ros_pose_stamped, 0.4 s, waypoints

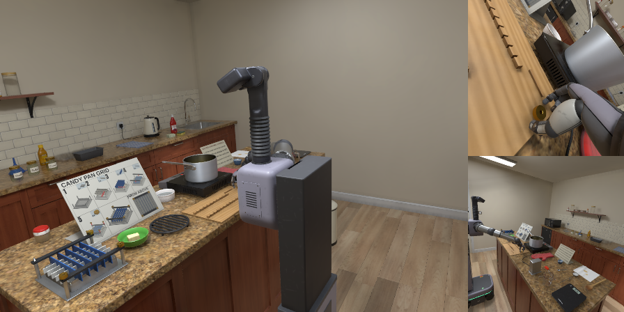R 519 -503 26, 0 0 -100, 94 35 0, 24, tips 12 14 104, 13 65 106, 5 36 62, -8 34 56. Base. Camera -489 877 657, 58 -78 -26, -81 -58 -8
pose: {position: {x: 0.5190, y: -0.5028, z: 0.0256}, orientation: {x: -0.570, y: -0.822, z: -0.001, w: 0.000}}
gripper: {position: 0.0240}
thumb: {thumb_x: 0.0123, thumb_y: 0.0140, thumb_z: 0.1042}
index: {index_x: 0.0130, index_y: 0.0649, index_z: 0.1056}
middle: {middle_x: 0.0048, middle_y: 0.0365, middle_z: 0.0619}
ring: {ring_x: -0.0081, ring_y: 0.0339, ring_z: 0.0555}
base: {forward: 0.0000, left: 0.0000, turn_left: 0.000}

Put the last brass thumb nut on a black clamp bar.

pose: {position: {x: 0.5189, y: -0.5032, z: 0.0239}, orientation: {x: -0.574, y: -0.819, z: 0.001, w: -0.002}}
gripper: {position: 0.0180}
thumb: {thumb_x: 0.0123, thumb_y: 0.0180, thumb_z: 0.1042}
index: {index_x: 0.0120, index_y: 0.0599, index_z: 0.1046}
middle: {middle_x: 0.0048, middle_y: 0.0367, middle_z: 0.0616}
ring: {ring_x: -0.0081, ring_y: 0.0341, ring_z: 0.0551}
base: {forward: -0.0004, left: 0.0000, turn_left: -0.001}
